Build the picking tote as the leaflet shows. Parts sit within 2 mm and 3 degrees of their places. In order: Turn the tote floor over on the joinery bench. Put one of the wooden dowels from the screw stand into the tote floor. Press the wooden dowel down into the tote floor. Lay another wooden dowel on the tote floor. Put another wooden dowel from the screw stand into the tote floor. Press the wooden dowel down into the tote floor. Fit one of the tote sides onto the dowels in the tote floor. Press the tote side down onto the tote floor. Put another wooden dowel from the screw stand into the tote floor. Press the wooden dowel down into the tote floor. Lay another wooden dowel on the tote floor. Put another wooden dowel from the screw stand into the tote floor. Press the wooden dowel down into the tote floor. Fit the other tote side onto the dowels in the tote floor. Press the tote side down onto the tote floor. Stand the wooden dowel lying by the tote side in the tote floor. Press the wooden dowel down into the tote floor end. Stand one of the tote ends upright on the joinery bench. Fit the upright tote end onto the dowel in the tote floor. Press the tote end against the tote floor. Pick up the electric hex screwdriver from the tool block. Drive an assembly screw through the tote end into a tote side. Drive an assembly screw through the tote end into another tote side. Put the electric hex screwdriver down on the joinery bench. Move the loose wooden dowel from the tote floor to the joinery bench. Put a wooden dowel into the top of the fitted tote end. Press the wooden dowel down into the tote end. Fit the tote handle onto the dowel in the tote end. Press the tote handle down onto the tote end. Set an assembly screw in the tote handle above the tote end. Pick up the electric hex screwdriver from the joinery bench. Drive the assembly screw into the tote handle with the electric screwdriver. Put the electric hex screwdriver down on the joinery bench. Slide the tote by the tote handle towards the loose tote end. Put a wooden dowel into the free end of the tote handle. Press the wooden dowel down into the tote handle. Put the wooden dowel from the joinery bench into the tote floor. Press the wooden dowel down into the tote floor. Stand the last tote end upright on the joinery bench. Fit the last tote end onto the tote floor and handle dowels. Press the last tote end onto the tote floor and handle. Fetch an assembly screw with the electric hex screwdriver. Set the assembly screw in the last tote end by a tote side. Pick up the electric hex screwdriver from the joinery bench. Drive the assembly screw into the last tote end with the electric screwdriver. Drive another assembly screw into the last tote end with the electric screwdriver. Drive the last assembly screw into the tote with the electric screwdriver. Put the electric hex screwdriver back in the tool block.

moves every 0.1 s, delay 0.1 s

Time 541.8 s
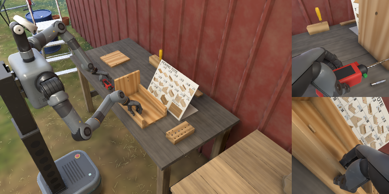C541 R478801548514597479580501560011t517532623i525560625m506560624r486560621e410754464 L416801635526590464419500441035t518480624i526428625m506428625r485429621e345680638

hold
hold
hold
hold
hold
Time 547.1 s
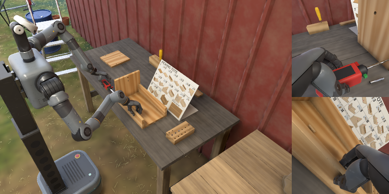C541 R478801548514597480580501560011t517532623i525560625m506560624r486560621e410754464 L415801635526589464419500442035t518480623i526428625m506428625r485428621e343680639

L500498501r499506498
R499500500 Lr499506499
L501498498r499506499
L502499497r499506499
L502499497r499506499
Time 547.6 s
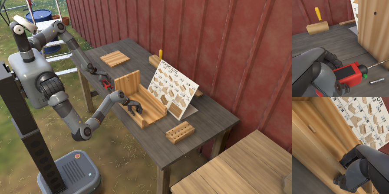C541 R478801548514597479580501560011t517532623i525560625m506560624r486560621e410754464 L415801635526589463419500442035t517480623i526428625m506428625r485428621e343680639

L502499496r499506498
Lr499507498
Lr499506498
Lr499506499
Lr499506499
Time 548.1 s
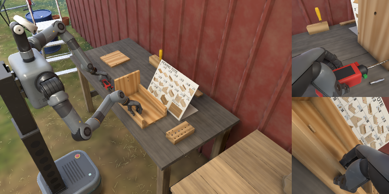C541 R478801548514597479580501560011t517532623i525560625m506560624r486560621e410754464 L416801635526589464419500442035t517480623i526428625m506428625r485428621e344680639

Lr499506499
Lr499506499
Lr499506498
Lr499507498
Lr499506498
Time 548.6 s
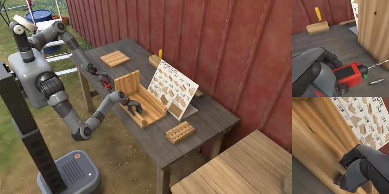C541 R478801548514597479580501560011t517532623i525560625m506560624r486560621e410754464 L416801635526589464419500442035t517480623i526428625m506428625r485428621e344680639

Lr499506499
Lr499506499
Lr499506499
Lr499506499
Lr499506499
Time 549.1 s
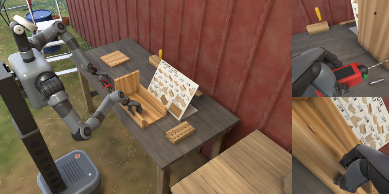C541 R478801548514597479580501560011t517532623i525560625m506560624r486560621e410754464 L416801635526589464419500442035t517480623i526428625m506428625r485427621e344680639

Lr499506499
Lr499507498
Lr499507498
Lr499506498
Lr499506499
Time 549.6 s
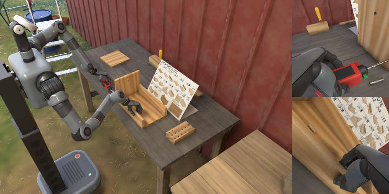C541 R478801548514597479580501560011t517532623i525560625m506560624r486560621e410754464 L416801635526589464419500442035t517480623i526428625m506428625r485428621e344680639

Lr499506499
Lr498506499
Lr499506499
Lr499506499
Lr499506499
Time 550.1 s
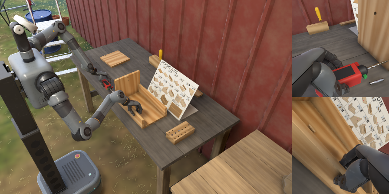C541 R478801548514597479580501560011t517532623i525560625m506560624r486560621e410754464 L416801635526589464419500442035t517480623i526428625m506428625r485427621e344680639

Lt509448473r499506498
Lr499507498
Lr498506499
Lr498506499
Lr498506499
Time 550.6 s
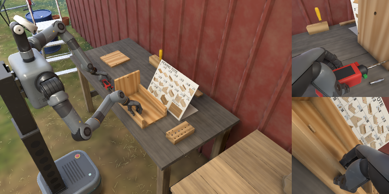C541 R478801548514597479580501560011t517532623i525560625m506560624r486560621e410754464 L416801635526589464419500442035t517480623i526428625m506428625r485428621e344680639

Lr498506499
Lr498506499
Lr498506499
Lr498506499
Lr498506498
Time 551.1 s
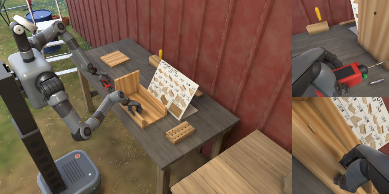C541 R478801548514597479580501560011t517532623i525560625m506560624r486560621e410754464 L416801635526589464419500442035t517480623i526428625m506428625r485428621e344680639

Lr498506498
Lr498506499
Lr498506499
Lr498506499
Lr498506499
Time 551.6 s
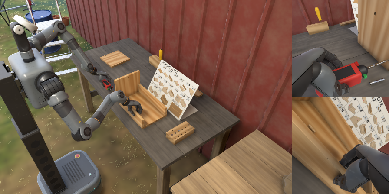C541 R478801548514597479580501560011t517532623i525560625m506560624r486560621e410754464 L416801635526589464419500442035t517480623i526428625m506428625r485428621e344680639

Lr498506499
Lr498506499
Lr498506498
Lr498506498
L500499499r498506499
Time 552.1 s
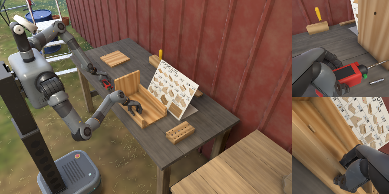C541 R478801548514597479580501560011t517532623i525560625m506560624r486560621e410754464 L416801635526589464419500442035t517480623i526428625m506428625r485428621e344680639

L498499501r498506499
L498500502r498506499
L500500503r498506499
Lr498506499
Lr498506499
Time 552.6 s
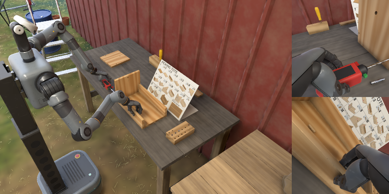C541 R478801548514597479580501560011t517532623i525560625m506560624r486560621e410754464 L416801636526589463419500442035t518480623i526428625m506428625r485428621e343680639

L501499499r498506499
L502499498r498506499
L502499497r498506499
L502499496r498506498
Lt507448473r498506498
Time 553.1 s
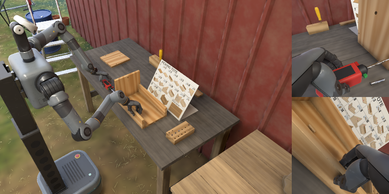C541 R478801548514597479580501560011t517532623i525560625m506560624r486560621e410754464 L416801635526589464419500442035t518480623i526428625m506428625r485428621e344680639

Lr498506498
Lr498505499
Lr498505499
Lr498505499
Lr498506499
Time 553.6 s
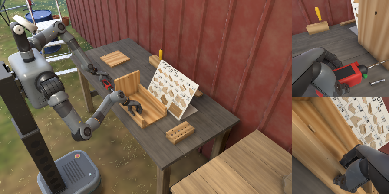C541 R478801548514597479580501560011t517532623i525560625m506560624r486560621e410754464 L416801635526589464419500442035t517480623i526428625m506428625r485428621e344680639

Lr498506499
Lr498506499
Lr498506499
Lr498506499
Lr498506499
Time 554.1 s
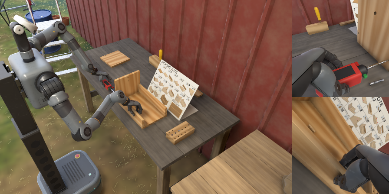C541 R479801548514597479580501560011t516532623i525560625m506560624r486560621e410754464 L417801634526589463419500442035t517480623i526428625m506428625r485428621e344680639

Lr498506498
Lr498506498
L501498499r498506499
L502498497r498505499
Lr498506499
L502499496r498506499
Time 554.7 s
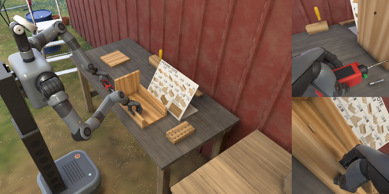C541 R479801548514597479580501560011t516532623i525560625m506560624r486560621e410754464 L417801634526589463419499442035t517480623i526428625m506428625r485428621e345680638

Lr498506499
Lr498506499
Rt511548471i497469483m500482491r500492497 Lr498506498
L502499496r498506498
Lr498506499
Lr498505499
Lr498506499
Lr498506499
L502499495r498506499
Lr498506499
Lr498506499
Lr498506498
L503499495r498506498
Lr498506499
Lr498505499
Lr498506499
Lr498506499
Lr498506499
Lr498506499
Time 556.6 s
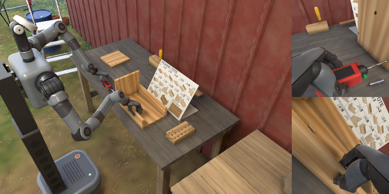C541 R479801548515597479580501560011t517532623i525560625m506560624r486560621e410754464 L417801634526589463419499441035t517480623i526428625m506428625r485428621e345680638

Lr498506499
Lt508448474r498506498
L503499494r498506498
Lr498506498
Lr498506499
Lr498506499
